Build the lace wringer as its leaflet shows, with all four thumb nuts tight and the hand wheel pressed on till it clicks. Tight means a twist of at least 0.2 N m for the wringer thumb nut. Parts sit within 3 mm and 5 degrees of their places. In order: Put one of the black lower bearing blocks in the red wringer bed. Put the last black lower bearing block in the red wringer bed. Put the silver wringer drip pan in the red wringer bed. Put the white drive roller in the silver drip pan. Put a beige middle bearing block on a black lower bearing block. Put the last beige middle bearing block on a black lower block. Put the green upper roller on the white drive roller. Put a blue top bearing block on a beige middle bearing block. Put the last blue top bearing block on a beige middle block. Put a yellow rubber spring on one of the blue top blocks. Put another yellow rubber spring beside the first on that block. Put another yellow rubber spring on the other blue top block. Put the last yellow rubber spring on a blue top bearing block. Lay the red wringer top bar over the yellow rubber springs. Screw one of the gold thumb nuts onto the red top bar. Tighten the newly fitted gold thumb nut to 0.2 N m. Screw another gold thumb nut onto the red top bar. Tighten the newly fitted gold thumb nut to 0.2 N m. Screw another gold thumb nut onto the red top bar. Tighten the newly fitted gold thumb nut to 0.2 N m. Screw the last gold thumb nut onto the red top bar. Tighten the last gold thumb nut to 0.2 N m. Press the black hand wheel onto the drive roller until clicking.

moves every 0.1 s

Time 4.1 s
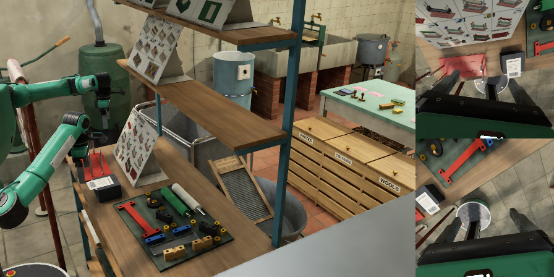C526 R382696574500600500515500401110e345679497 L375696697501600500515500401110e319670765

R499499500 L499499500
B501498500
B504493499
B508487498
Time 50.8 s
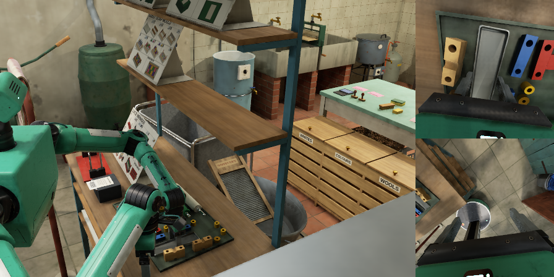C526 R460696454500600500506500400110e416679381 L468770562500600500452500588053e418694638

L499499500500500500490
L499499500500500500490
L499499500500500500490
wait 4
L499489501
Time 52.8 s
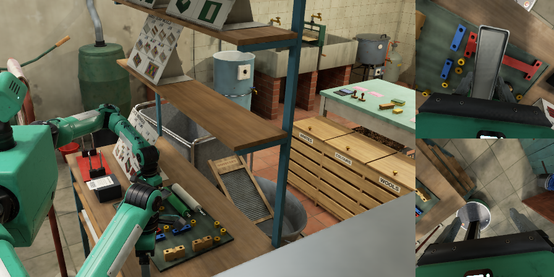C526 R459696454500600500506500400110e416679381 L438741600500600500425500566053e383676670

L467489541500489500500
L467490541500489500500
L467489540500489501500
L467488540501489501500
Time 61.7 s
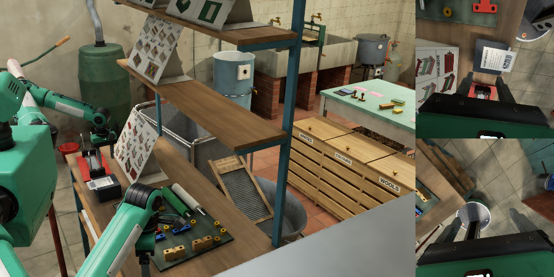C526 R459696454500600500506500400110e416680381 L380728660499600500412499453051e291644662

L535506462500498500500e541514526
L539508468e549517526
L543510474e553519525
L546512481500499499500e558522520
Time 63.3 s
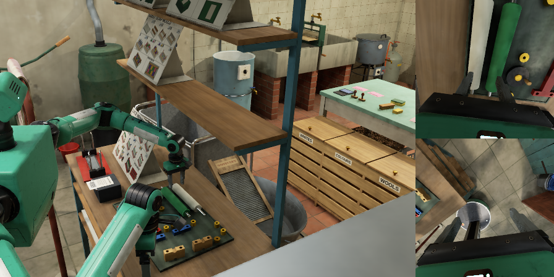C526 R460696454500600500506500400110e416679381 L465754645499600500416499446051e378675673

L526508501
L514503501
L505500500
L500499500
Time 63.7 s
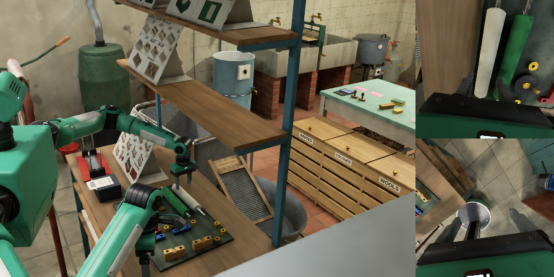C526 R459695454500600500506500400110e416679381 L471755645499600500416499446051e384677669

hold
hold
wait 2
L498498501
hold
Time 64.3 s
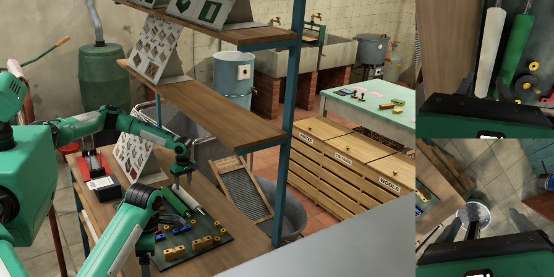C526 R460696454500600500506500400110e416679381 L471755646499600501416500446051e384677670

hold
L500500498
L503503492
L506507487499499500500
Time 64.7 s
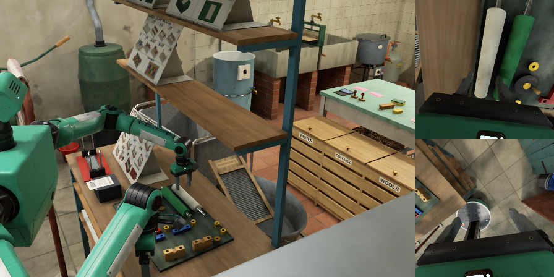C526 R459695454500600500506500400110e416679381 L471756644499600501416500446051e385678669

L507513486
L506518487
L503519492500500499500
L500517497
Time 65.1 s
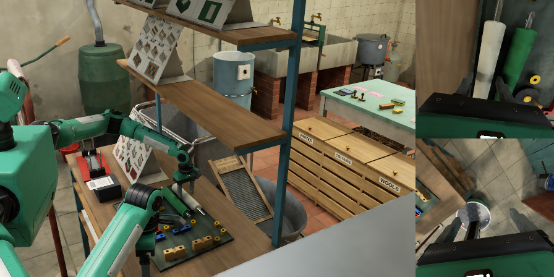C526 R460696454500600500506500400110e416679381 L474764640499600500416499446051e389682666

L498513499
L498508500
L500503500
hold
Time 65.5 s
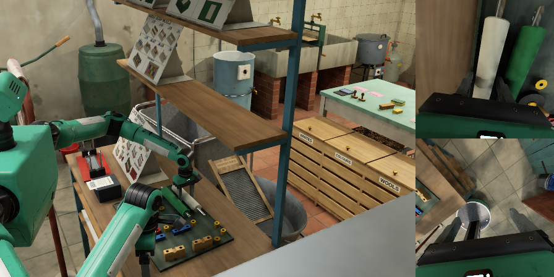C526 R459695454500600500506500400110e416679381 L474768640500600500416500446051e390683665

L499499499
L499499499500500500460
L499499500500500500460
L499499500500500500460
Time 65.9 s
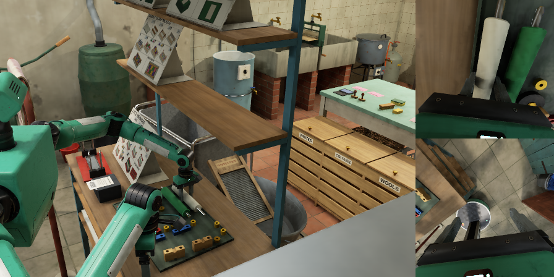C526 R459696454500600500506500400110e416679381 L474768639500600500416500446040e390684665

L499499500500500500490
L499499500500500500490
L499499500500500500490
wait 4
L499489500
L499478500e501490502
L500463499e499484504
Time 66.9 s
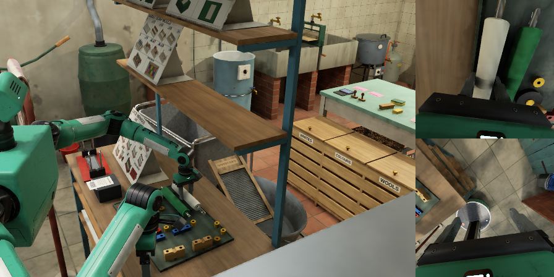C526 R460696454500600500506500400110e416679381 L474764640500600500416499446039e389681666

L497450498
L491445496
L484449492500501500500
L472458486
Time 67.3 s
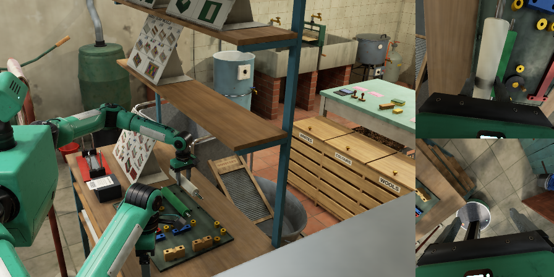C526 R460696454500600500506500400110e416679381 L471743638500600500416500446039e384674670

L462466481500501500500
L457471480500502500500
L454473482
L452475489
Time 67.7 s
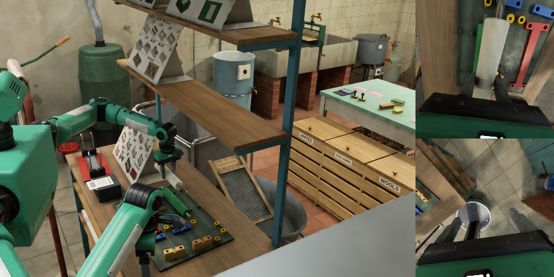C526 R460696454500600500506500400110e416679381 L453731630500600500415500448039e372669675

L451479499500501501500
L451484512500502501500
L452489522499502500500
L456494530
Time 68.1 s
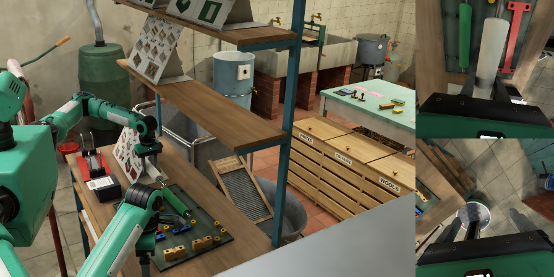C526 R460696454500600500506500400110e416679381 L432724634500600500414500450039e351663679

L459497535500501500500
L460498537
L461499537500501501500e449489495
L461499536500501501500e454491491
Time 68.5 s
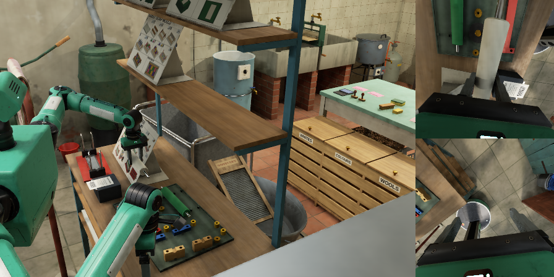C526 R459695454500600500506500400110e416679381 L414725651500600499413500451039e326657678

L461498536501501500500e454491489
L461497537501501500500
L462497537
L461499536500501500500
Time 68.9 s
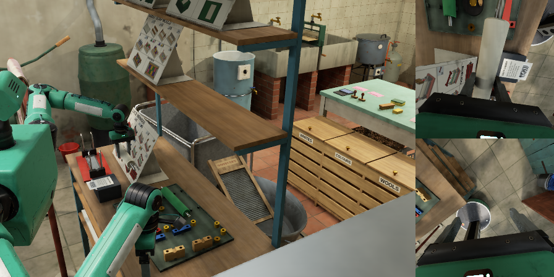C526 R459695454500600500506500400110e416679381 L397725667500600499412500453039e306652672

L462498536
L462497536
L461498537501501500500e473496484
L461498536e477497485
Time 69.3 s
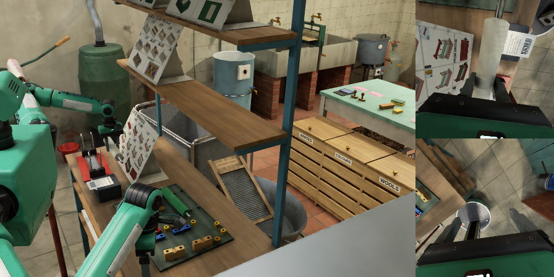C526 R460696454500600500506500400110e416679381 L380725684500600499411500454039e292649664

L461497536500501500500e479498486
L461497537e483498488
L462498537501501500500e485499489
L462498536
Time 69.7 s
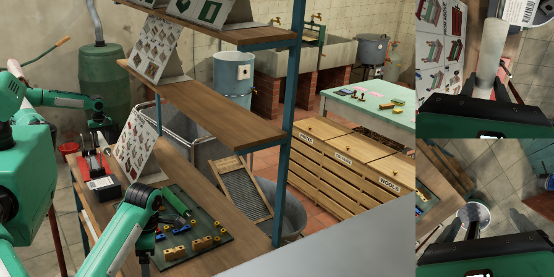C526 R459695454500600500506500400110e416679381 L363726701500600499410500456039e284648658

L462498536501501500500
L463497535
L465497533
L473498525500501500500
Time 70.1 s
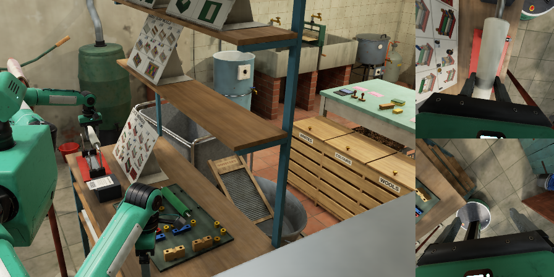C526 R459695454500600500506500400110e416680381 L347726717500600500410500457039e280648656

L482497516
L491497507501500501500
hold
hold
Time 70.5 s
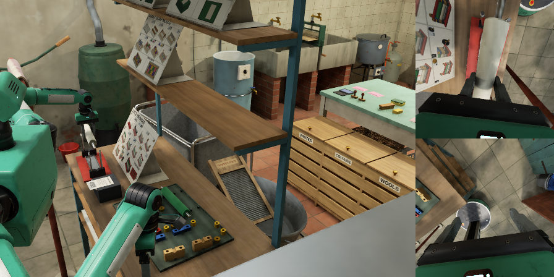C526 R460695454500600500506500400110e416680381 L342726721500600500409500458039e280648656

hold
hold
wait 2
L500496498
hold
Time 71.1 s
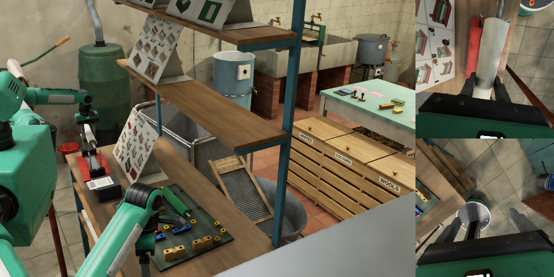C526 R459695454500600500506500400110e416680381 L342726721500600500409500458039e280648656

L499497498
hold
hold
L499508498e500507501
L499521498
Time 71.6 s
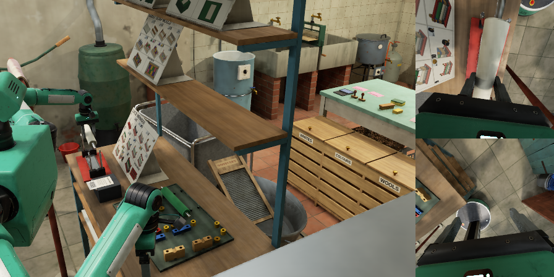C526 R459696454500600500506500400110e416680381 L342728721500600500409500458039e280650656

L500532498
L499538498
L499540499
L499537499
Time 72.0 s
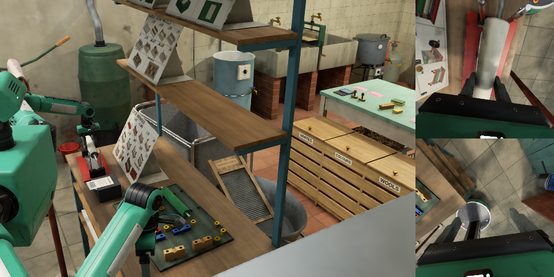C526 R460695454500600500506500400110e416680381 L342743721500600500409499458039e283655659

L498528498e507513506
L499518498
L499507498
hold
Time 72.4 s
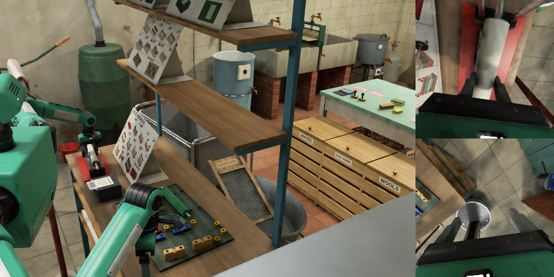C526 R460695454500600500506500400110e416680381 L342756721499600500409499458039e286658661

hold
hold
hold
L499499499
L499501499
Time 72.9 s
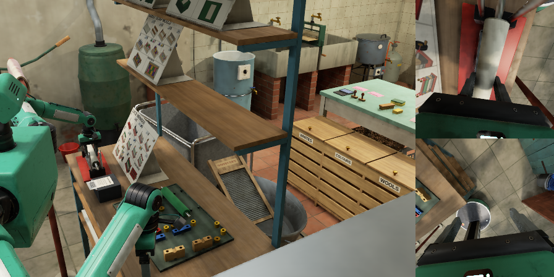C526 R459695454500600500506500400110e416680381 L342757721500600500409500458039e286659661

L500502499
L500503499
L499503499
L499502499
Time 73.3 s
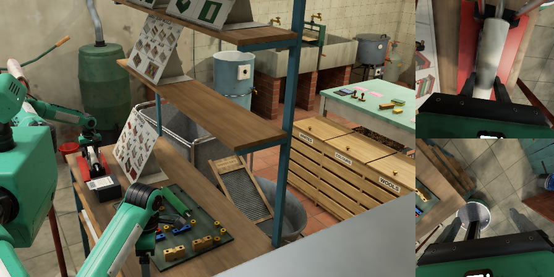C526 R460695454500600500506500400110e416680381 L342759721500600500409499458039e287659661

L499502499
L499502499
L499503498
L499503498
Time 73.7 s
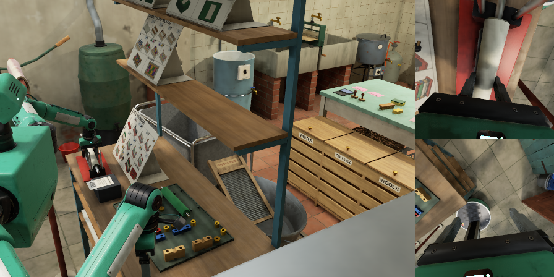C526 R460695454500600500506500400110e416680381 L342762721500600500409500458039e287660662

L499502499
L499502499
L499501499500500499500
L499497499
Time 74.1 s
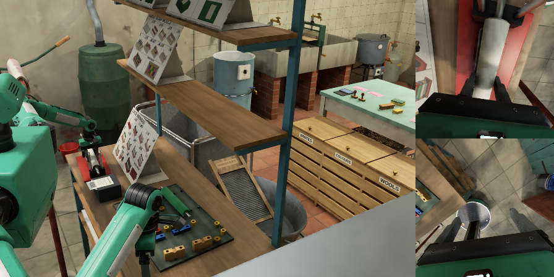C526 R459696454500600500506500400110e416680381 L342763721500600500409500458039e288661662

L499497499500500500500
hold
hold
hold
hold
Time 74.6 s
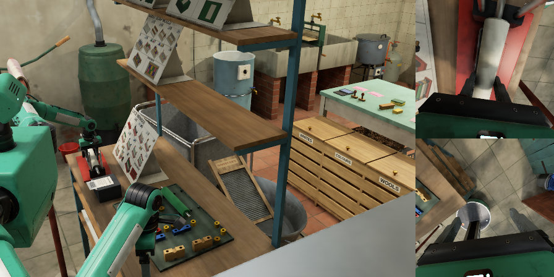C526 R460695454500600500506500400110e416680381 L342763721500600500409500458039e288660662

L499499499500500500515
L499499499500500500512
hold
hold
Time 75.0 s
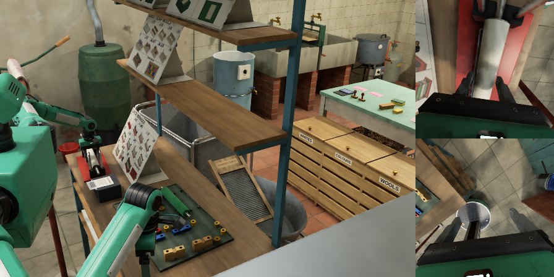C526 R459696454500600500506500400110e416680381 L342763721500600500409500458051e288660662

L499493499
L499480499
L499466499
L499454498
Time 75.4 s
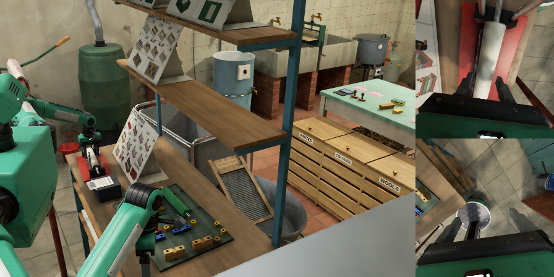C526 R460695454500600500506500400110e416680381 L342754721500600500409500458051e285657661

L499447499
L499445499e489486490
L503450493
L512461481
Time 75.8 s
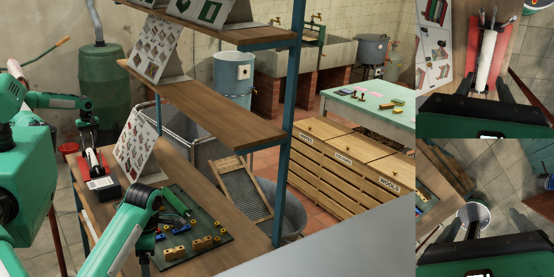C526 R459695454500600500506500400110e416680381 L343732720500600500409500458051e281650656

L521475468500501500540
L527490459500501499540
L529499455499500500540
L530502455499500500519e505500504
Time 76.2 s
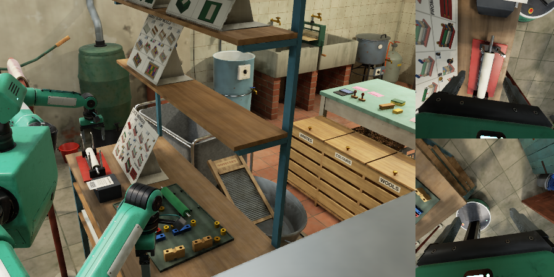C526 R460696454500600500506500400110e416680381 L354726704500600501409500458093e279646654

L531502455e505503505
L530502454
L529502454
L529503455499501500500
